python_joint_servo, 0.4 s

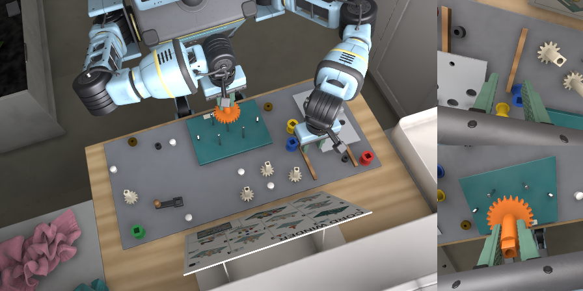R joints 146 14 -83 99 110 -98 86, 447 -3 183, 0 1 -100, 1 -100 -1, 21. L joints 139 32 -97 80 -80 92 -132, 612 197 89, 0 0 -100, 0 -100 0, 35. Torso joints 247. Base. Camera 1017 -133 1062, -45 7 -89, 30 95 -8
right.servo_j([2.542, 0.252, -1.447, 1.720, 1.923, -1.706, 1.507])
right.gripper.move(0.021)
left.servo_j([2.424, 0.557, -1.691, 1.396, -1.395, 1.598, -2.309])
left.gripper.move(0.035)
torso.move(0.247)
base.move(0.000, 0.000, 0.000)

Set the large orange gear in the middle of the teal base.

right.servo_j([2.533, 0.244, -1.454, 1.727, 1.913, -1.695, 1.526])
right.gripper.move(0.000)
